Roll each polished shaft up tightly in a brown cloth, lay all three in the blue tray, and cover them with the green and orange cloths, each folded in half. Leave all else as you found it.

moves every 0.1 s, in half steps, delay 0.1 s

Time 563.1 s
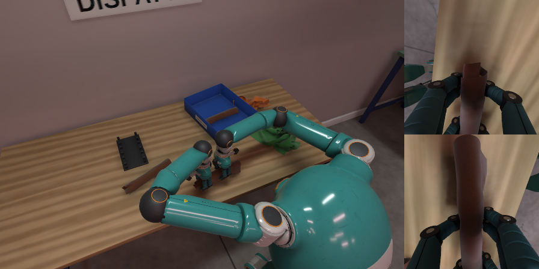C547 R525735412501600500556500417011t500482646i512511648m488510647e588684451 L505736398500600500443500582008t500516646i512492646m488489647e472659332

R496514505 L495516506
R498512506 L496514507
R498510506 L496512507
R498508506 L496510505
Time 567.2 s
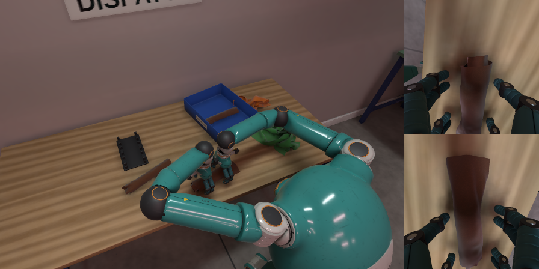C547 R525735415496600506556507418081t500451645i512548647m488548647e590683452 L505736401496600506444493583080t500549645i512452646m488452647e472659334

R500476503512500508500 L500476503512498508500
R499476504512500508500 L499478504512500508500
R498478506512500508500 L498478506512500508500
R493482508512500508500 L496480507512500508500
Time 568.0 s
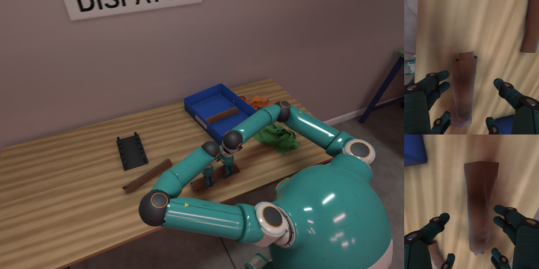C547 R524727418485597521554526420081t500451645i512548647m488548647e590676453 L503727404485597522446474580080t500549645i512452646m488452647e473657329

R497496503 L497498503503500503500
hold
L500500500
hold
R499502502 Le503494503
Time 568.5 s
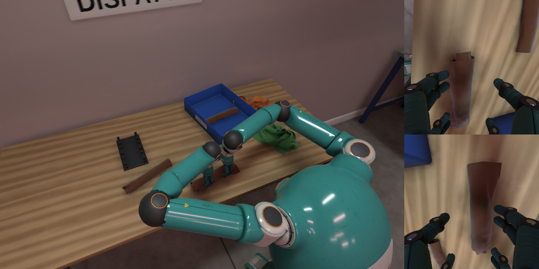C547 R523726418485596523554527421081t500451645i512548647m488548647e590676452 L503727404484596523446472579080t500549645i512452646m488452647e473657328

R497504503 L499504504
R496508507 L496508507
R495512512 L494512510
R494514513 L492514512
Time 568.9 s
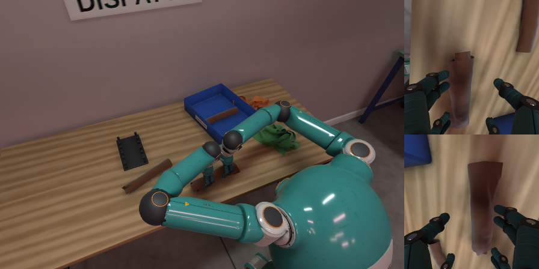C547 R523728420485596523554527421081t500451645i512548647m488548647e590677452 L502728405484596523446472579080t500549645i512452646m488452647e473656330

R494516510 L494516510
R495516509 L494516510
R493514508 L495514509
R495512506 L495512506
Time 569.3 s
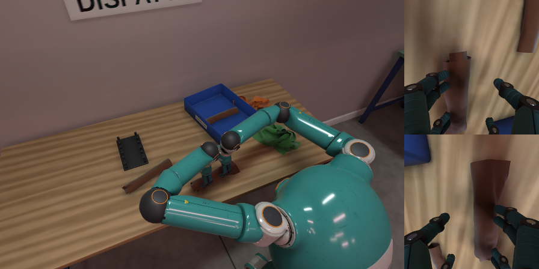C547 R521731422485596523554527421081t500451645i512548647m488548647e590679453 L501732408484596523446472579080t500549645i512452646m488452647e473658332

R496506505 L496506505
R498500506502500501500 L496500505
R496496507 L496496507
R495496509 L495494509502500501500
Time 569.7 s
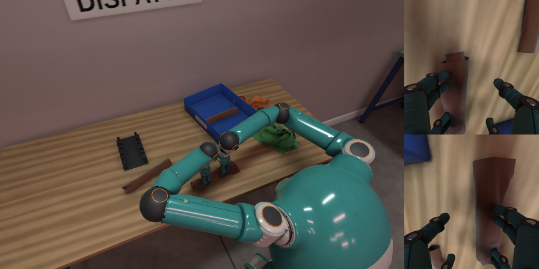C547 R520732423485596523554528421081t500451645i512548647m488548647e590679453 L500732409484596523446472579080t500549645i512452646m488452647e472658333

R492496509 L494494510
R492494509502500501500 L494496510
R492494509 L494496510
R492496512502500501500 L494496510502500501500
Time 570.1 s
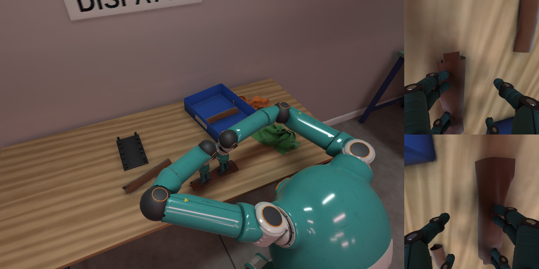C547 R519731425484596524554529421081t500451645i512548647m488548647e590678453 L499731411484596523446471579080t500549645i512452646m488452647e473658334

R492498512 L492496512
R492498512502500501500 L491496513
R491498513 L489498512502500501500
R492498515502500501500i500499500e500490500 L491498511
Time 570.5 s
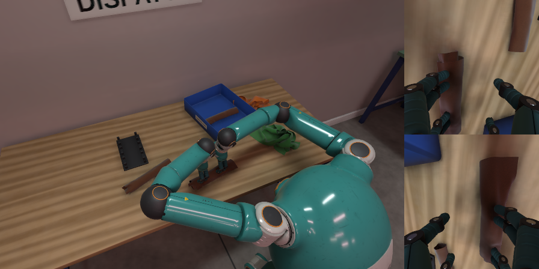C547 R517730428483596524554529421081t500451645i512549647m488548647e590678453 L497731414483596524446470579080t500549645i512452646m488452647e473658335

R491498513 L492498512503500500500
R491500513502500501500m500499500 L491498513
R491502513 L491500513502500501500
R491502513502500501500 L492500512
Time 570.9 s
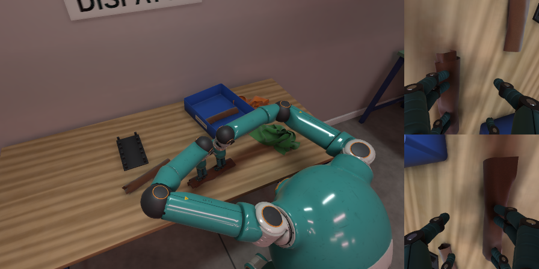C547 R515729430483595525554530421081t500451645i512548647m488548646e590676453 L495730416483595526446469579080t500549645i512452646m488452647e473659336

R492504512503500503500 L492500512e503492508
R492504512 L492502512502500501500e503492508
R492506512 L494502510e500500506
R492506509 L492502509
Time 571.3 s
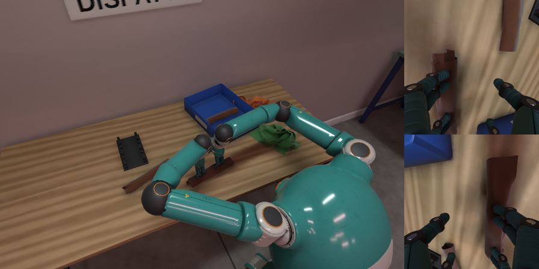C547 R514729433482595525553531421080t500451645i512547646m488547646e590676453 L494730419482595526447468578080t500549645i512452646m488453647e473658337

R493506508503500500500m500501501 L493502508
R496506507i500502500 L495502506
R499506504m500502501 Lm500498500
R499506502i500503500m500503500 L499500502
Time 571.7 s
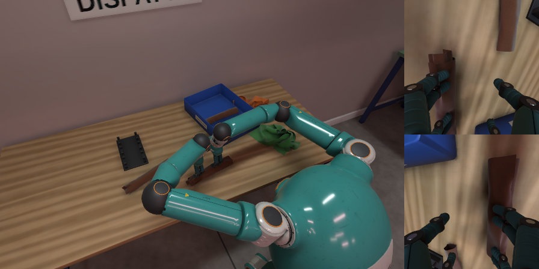C547 R513729434482595526553531422079t500450645i512546646m488546647e590676452 L492730420482595526447468578079t500549645i512452646m488453647e473658338

R500506500502500501500m500504500 Lm500497500
hold
Rm500504500
Ri500503501m500505500
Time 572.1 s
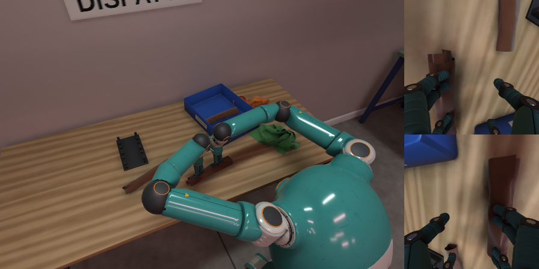C547 R513729435482595526553532422079t500450645i512547646m488546647e590676452 L492730420482595526447468578080t500549645i512452646m488453647e473658338

Ri500504501 Lm500497500
Rm500505500
Rm500505500
Ri500504500
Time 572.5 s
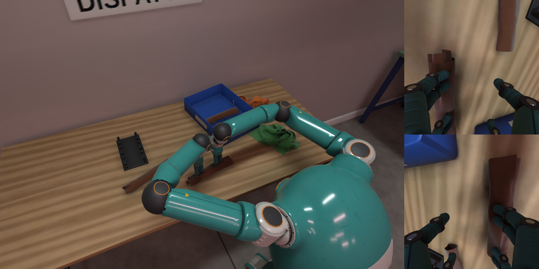C547 R513729435482595526553532422080t500450645i512547647m488547647e590676452 L492730420482595526447468578080t500549645i512452646m488452647e473658338

hold
hold
hold
Rm500504500
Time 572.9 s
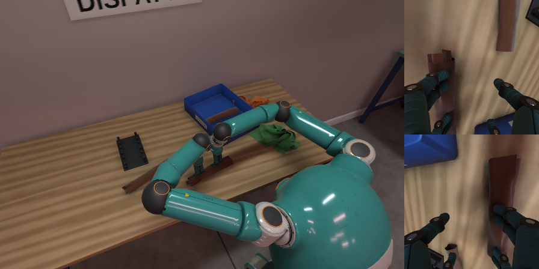C547 R513729435482595526553532422080t500451645i512548647m488548647e590676452 L492730420482595526447468578080t500549645i512452646m488452647e473658338

hold
hold
hold
Ri500504499
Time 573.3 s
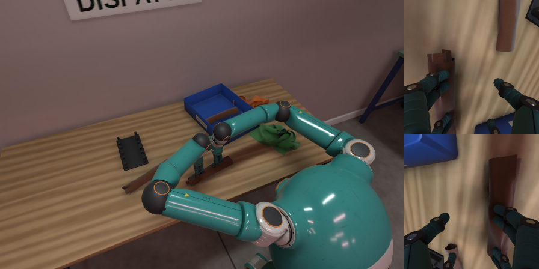C547 R513729435482595526553532422080t500451645i512548647m488548647e590676452 L492730420482595526447468578080t500549645i512452646m488452647e473658338

hold
hold
Ri500503500
Lm500500499
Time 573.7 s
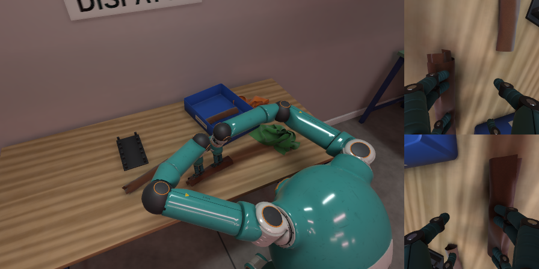C547 R513729435482595526553532422082t500451645i512550646m488549647e590677452 L492730420482595526447468578081t500549645i512452646m488451647e473658338

Ri500500501 Lm500501500
Ri500498500m500499500 Lm500502500
Ri500497500m500497500
hold
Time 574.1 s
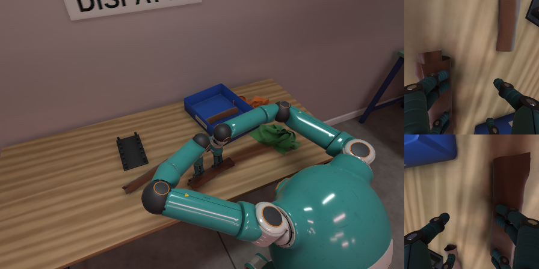C547 R513730435482595527553532422083t500451645i512550646m488551647e590677452 L492730420482595526447468578080t500549645i512452646m488451646e473658338

hold
hold
Rm500499500
hold
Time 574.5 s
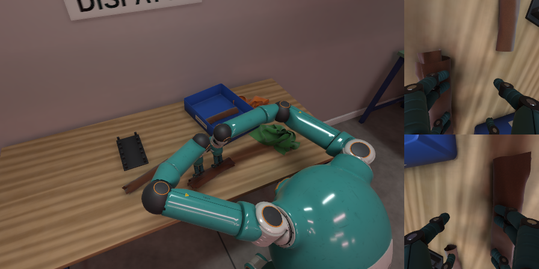C547 R513730435482595527553532422081t500451645i512549646m488549647e590677452 L492730420482595526447468578080t500549645i512452646m488452647e473658338

R500494500 L500494500
R500488500 L500488500
R500488500 L500488500
R501490498 L501490498
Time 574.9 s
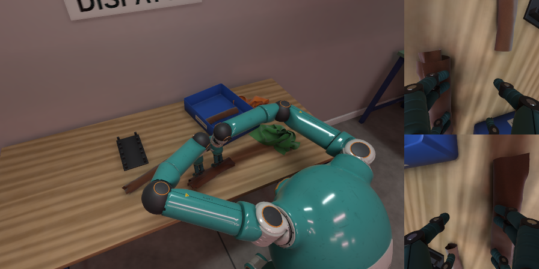C547 R513728434482595527553532422081t500451645i512549646m488548647e590676452 L492728420482595527447468578080t500549645i512452646m488452647e473658337

R504492493498500499500 L505492491498500499500
R509494487497500497500 L510496485497500497500
R513498482497500497500 L513498482497500497500
R514500481497500497500 L513500482497500497500
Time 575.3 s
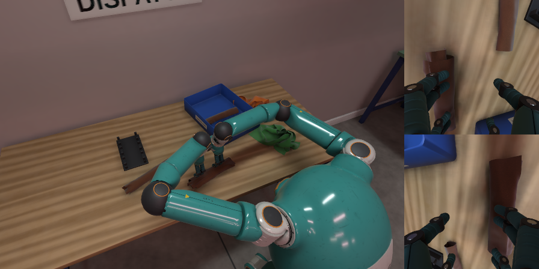C547 R514727432483595525554530421081t500451645i512549646m488548647e590675452 L494727418483595525446470579080t500549645i512452646m488452647e473657336

R514506481497500497500 L513506482497500497500
R513512482497500497500 L513512482496500499500
R510516485497500497500 L512514484
R508516488497500497500 L509516487497500497500
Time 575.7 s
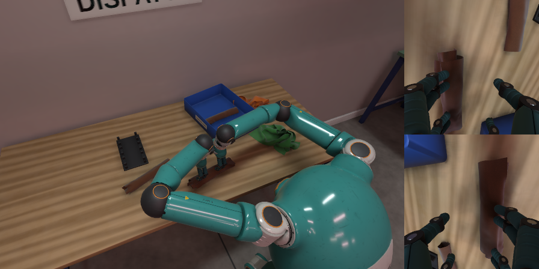C547 R517729428485596523554528421081t500451645i512549646m488548647e590676453 L497729414484596523446472579080t500549645i512452646m488452647e473657335

R504518493 L504520493
R501520496 L500520497
R499518502 L499516502
R498512506 L496512505
